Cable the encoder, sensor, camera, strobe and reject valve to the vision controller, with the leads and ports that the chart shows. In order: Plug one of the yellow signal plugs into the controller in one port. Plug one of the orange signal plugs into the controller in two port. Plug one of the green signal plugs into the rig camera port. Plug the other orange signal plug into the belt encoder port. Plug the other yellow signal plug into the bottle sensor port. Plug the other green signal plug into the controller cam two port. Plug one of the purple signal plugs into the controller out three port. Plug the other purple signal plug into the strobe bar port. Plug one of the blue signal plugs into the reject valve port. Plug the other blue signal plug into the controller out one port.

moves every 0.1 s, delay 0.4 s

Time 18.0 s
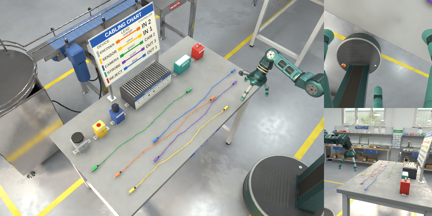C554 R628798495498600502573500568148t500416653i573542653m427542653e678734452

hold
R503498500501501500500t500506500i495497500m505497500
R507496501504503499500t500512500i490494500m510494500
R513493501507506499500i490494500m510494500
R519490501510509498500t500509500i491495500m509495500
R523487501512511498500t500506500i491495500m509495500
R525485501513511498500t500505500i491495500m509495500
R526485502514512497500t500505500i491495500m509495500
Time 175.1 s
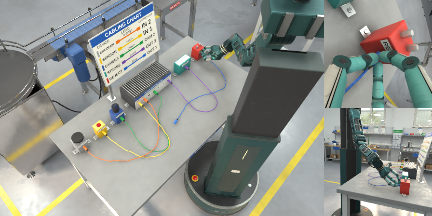C554 R569808581442561554537461584004t500492649i509505653m489507651e611741504

R519472477500500499500t500489502i511506500m491505501
R506478466499499498500t500483503i514508500m487508502
R490488456498499497500t500484503i513508500
R480496452497499497500m493504501
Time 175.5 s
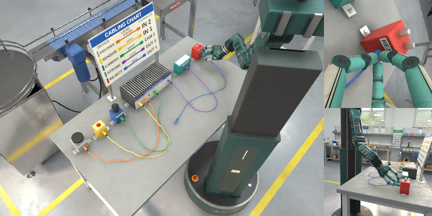C554 R571806579441560554537461584006t500491649i510506653m488507651e612744499

R476500452497498497500t500495500
R476502452497498497500t500498500
R477502452497499498500
R477502453497499498500
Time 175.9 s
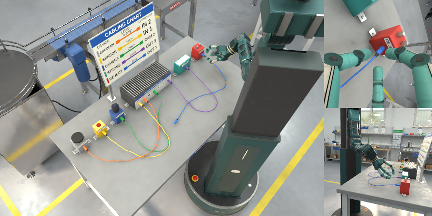C554 R574796565443563553535461585034t500475652i522512653m477513652e613749483

R476502453497498497500
R476502454498495498500
R477502455498491499500
R480503459499486500500
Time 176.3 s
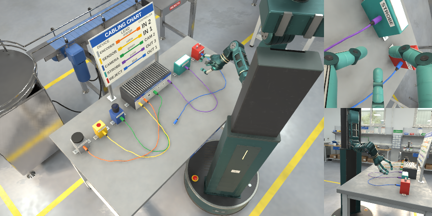C554 R564797543445568549532463587042t500471652i525515653m475515653e612752465

R483503465500482501500
R486503471500481501500
R487503474500481501500
R487503475500481502500
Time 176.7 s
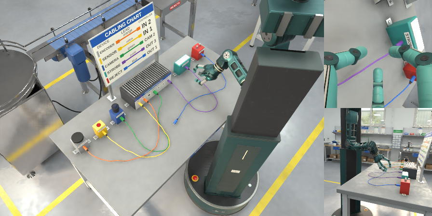C554 R553798523445572543525465590042t500471652i525515653m475515653e617751454

R487502475500482502500
R487502475500482501500
R487503475500481501500
R487503474500481501500
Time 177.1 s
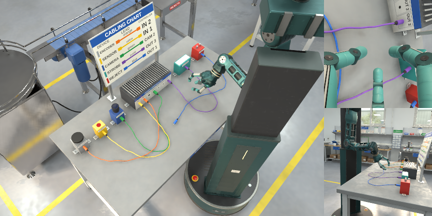C554 R546799508435571527500465593042t500471652i525515653m475515653e619751454

R487503475499482501500
R487502475499482501500
R487502475500482501500
R487502475500481501500
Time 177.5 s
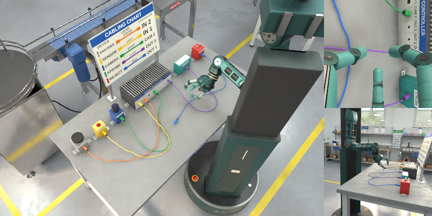C554 R540800497429570508474464590042t500471652i525515653m475515653e618751457

R488503475499481501500
R488504477499482502500
R489505480499482502500
R492506485499481501500
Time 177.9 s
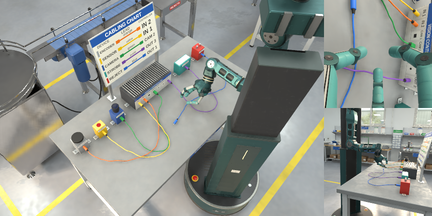C554 R534801485428569488451463579042t500471652i525515653m475515653e615751461

R493507489498482502500
R495509493498482502500
R497510496498482502500
R497510498498483502500
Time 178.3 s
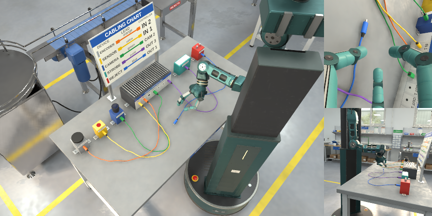C554 R529803475432567470434463565042t500471652i525515653m475515653e609751466

R497510498498484502500
R498508498499485501500
R499506499499488501500
R499505500499492501500
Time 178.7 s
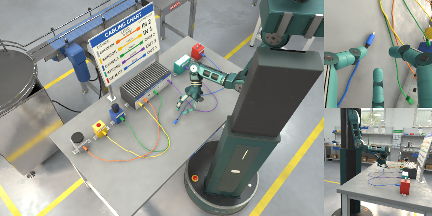C554 R527807470443563448418461543042t500471652i525515653m475515653e600750472

R499504500500494500500
hold
R500500500500499500500
hold
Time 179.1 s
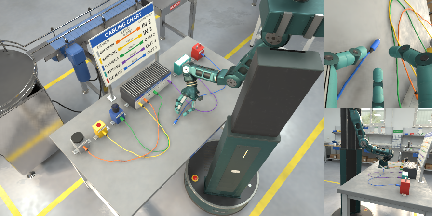C554 R526810469453561436412460527042t500471652i525515653m475515653e590747478

hold
R495506492500501500500t500503500i497498500m503498500
R491512485t500505500i495497500m505497500
R491513484500501500500
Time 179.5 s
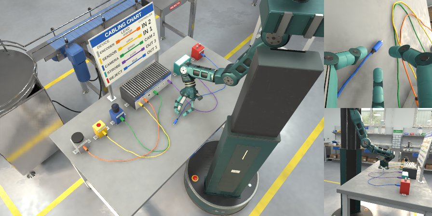C554 R526812469458560432411460520042t500471652i525515653m475515653e587746479

R492511486t500505500i495497500m505497500
R494508490500501500500t500505500i495497500m505497500
R496505494t500505500i495497500m505497500
R498503497t500504501i495497500m505497500
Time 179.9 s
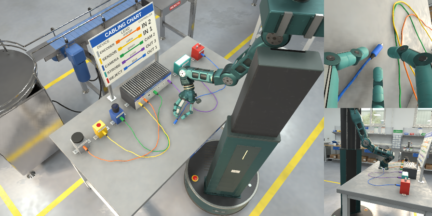C554 R524815464457560432411460521035t500474652i523513653m478513653e586746479

Rt500503501i495497500m505497500
Rt500503501i495497500m505497500
Rt500504501i495497500m505497500
R500502500t500499500i495497499m501500499
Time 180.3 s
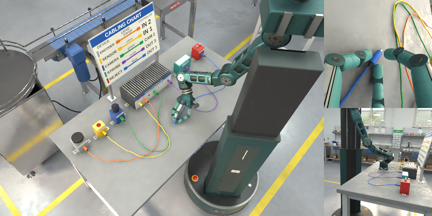C554 R521818461457560432411460522021t500481652i517510653m484509653e583745478

Rt500499500i495497499m500500499
R500503500i495497500
R500504501i496497500
R500505501i496497500
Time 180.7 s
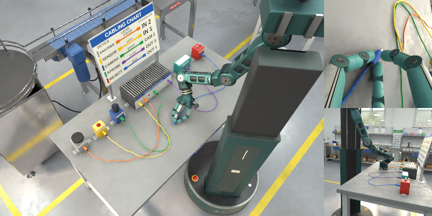C554 R521818460457560432411460522012t500485653i512507653m487507654e583745478

R500506501t500510495i488493491m513492492
Rt500520489i476486479m526485482
R501507500t500528482i468481467m535480470
Rm533481472
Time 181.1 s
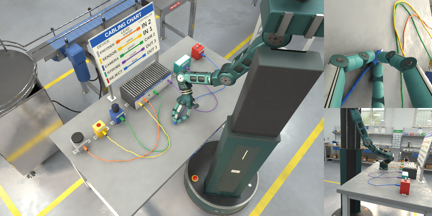C554 R521818460456559432411460522008t500485652i506504653m487507652e582745478

Ri469482470
R501507501
Rm532481472
Ri487493492
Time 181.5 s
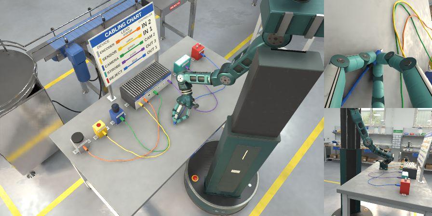C554 R521818460456558432411459522003t500488651i504502650m490506651e582744479

Ri511506506
Ri516509508
Ri518511508
Ri510506504
Ri496498498
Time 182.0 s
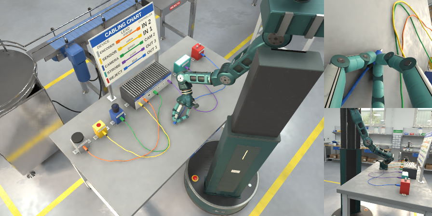C554 R521818460456558432412459522002t500488651i503502650m490506651e581744479

hold
hold
hold
hold
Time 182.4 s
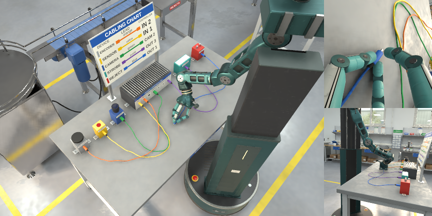C554 R521818460456559432411459522014t500488651i519511657m490506651e581744479

R501504501501503499500
R500501501502507499500
R499496502502511498500
R498491503501514498500
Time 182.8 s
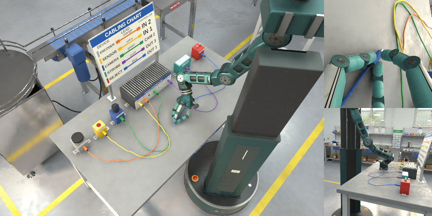C554 R521818460456559432411459522009t500488651i513507655m490506651e582744479

R497487503501516499500
R497485503501518499500
R497486505501518499500
R496487507501518500500
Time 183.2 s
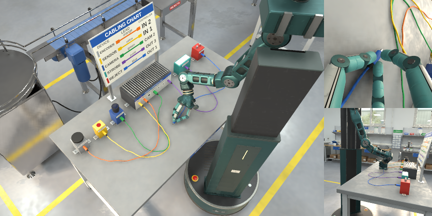C554 R520818461451561438413460530009t500488651i512507654m490506651e587747476

R495489510500518500500
R495490512500518500500
R495491514500518500500
R495493515500518500500
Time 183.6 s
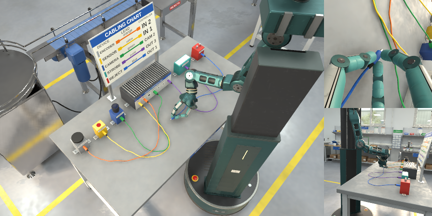C554 R519812463438563454423462550009t500488651i512507654m490506651e597750471

R494493515500518500500
R493493516500518500500
R493493516500518500500
R494493515500518500500
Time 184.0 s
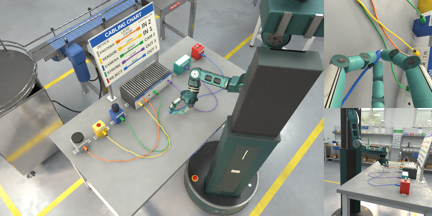C554 R516807470427564475441462571008t500488651i512507654m490506651e605751468

R494492515500517500500
R494493516500517500500
R495495517500518500500
R496496518500518500500
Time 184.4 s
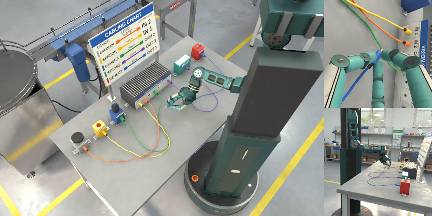C554 R513804477424564496463462585008t500488651i512507654m490506651e609751466

R497498520501518500500
R498500522501518501500
R498502522500518501500
R498505521500518501500
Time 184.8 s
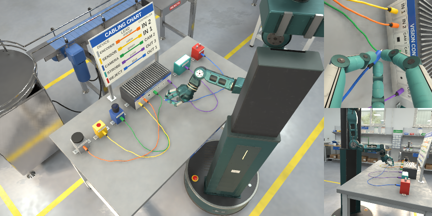C554 R510801485426565516487462592008t500488651i512507654m490506651e611752465

R496508517501517501500
R494512514501516501500
R492513511501514501500
R491512509501511501500
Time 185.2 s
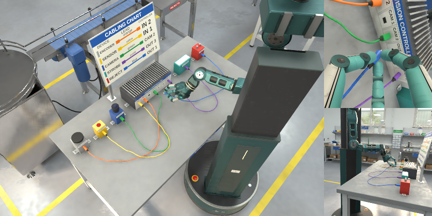C554 R510801496432564536513462592008t500488651i512507654m490506651e611752464

R490508509501507501500
R491504509501504501500
R494502505
hold
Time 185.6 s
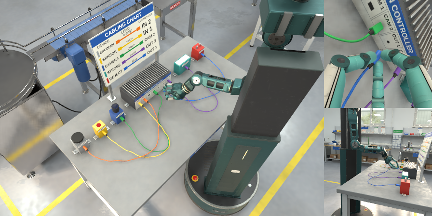C554 R507807502442563552534461586008t500488651i512507654m490506651e608751465

hold
hold
hold
hold
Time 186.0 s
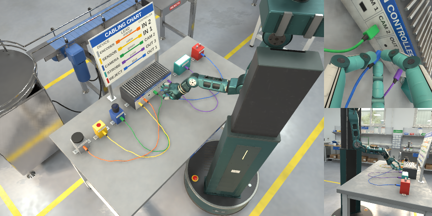C554 R504808505444562555539461583008t500488651i512507654m490506651e604751467

R501500500
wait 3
R499500501
R498500502
R497500503
R497500504
R496500504501501501500
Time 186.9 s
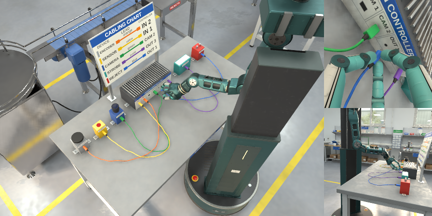C554 R504808505444562555539461583008t500488651i512507654m490506651e604751467

R496500504
R496500503
R497499504
R497499504
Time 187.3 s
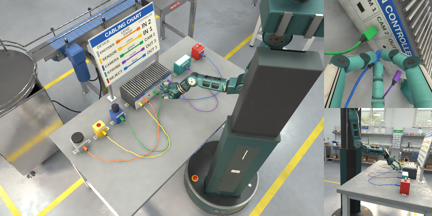C554 R503808507444561555539461583008t500488651i512507654m490506651e603751467

R496499504
R495499505
R494499506
R493499506
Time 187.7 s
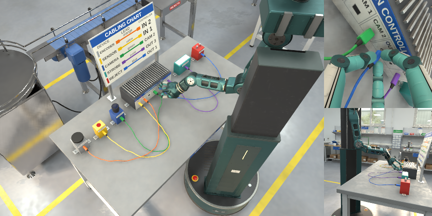C554 R501808508444561556540460583008t500488651i512507654m490506651e601751468

R492498507
R491498508
R490498509
R490498510
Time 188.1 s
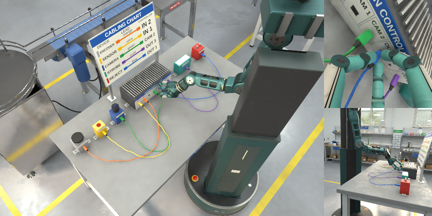C554 R501808509444561556539460583008t500488651i512507654m490506651e600750469

Ri496497498
Ri493496496
hold
Ri498499499
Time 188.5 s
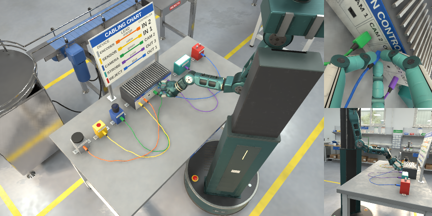C554 R500808509444562556539461583008t500488650i511507654m490506651e598750469

R495498505t500514492i502501501m518490488
R499499501t500501500m501500500
R503497497t500499500i503502501m499500500
R506492494t500499500i503502501m499501500
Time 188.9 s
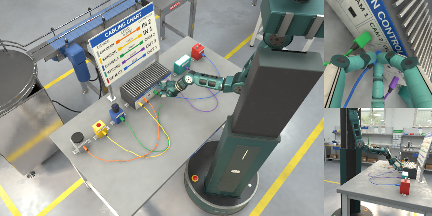C554 R500808509444562555539461583004t500488651i506504651m490506651e598750469

R512486489t500499499i504502501m499501499
R517479484500499499500t500495500i507504500m496503500
R521475480499499498500t500488501i513507500m490506501
R523473477498500498500t500485502i514508500m488507502
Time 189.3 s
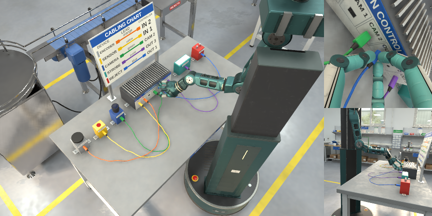C554 R500807509444561556540460583007t500486651i508505652m489507651e600750469

R524473477498501498500t500489501m490506501
R523474478
R520478481i503502500m497502500
R517482484
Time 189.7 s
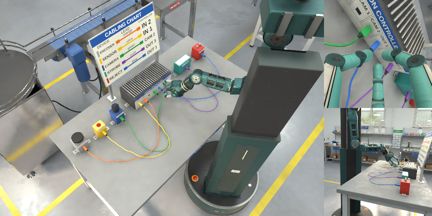C554 R508798501444562555538461584023t500479651i517510652m483510651e608751465

R513486488
R509490491
R505494494
R502497498
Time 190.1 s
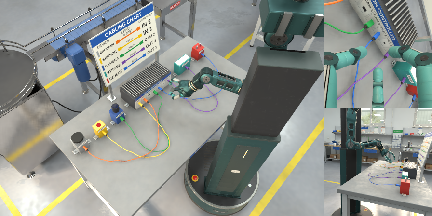C554 R518787492446564554538461584041t500471652i525514653m475514652e619751462

hold
hold
hold
hold
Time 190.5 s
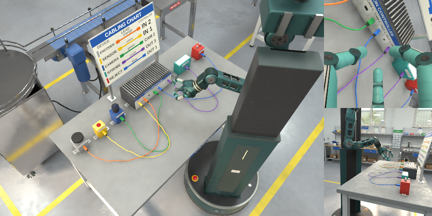C554 R521783488446564554538461584042t500471652i526515653m475515652e624751462

hold
hold
hold
hold
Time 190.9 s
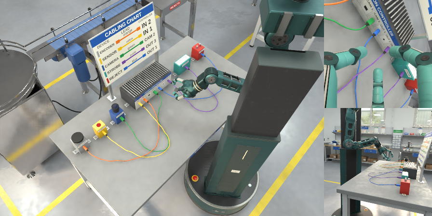C554 R521783488446564554538461584042t500471652i526515653m475515652e624751462

hold
hold
hold
hold
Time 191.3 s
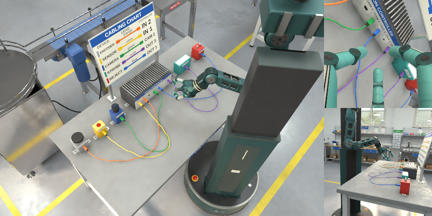C554 R521783488446564554538461584042t500471652i526515653m475515652e624751462

done
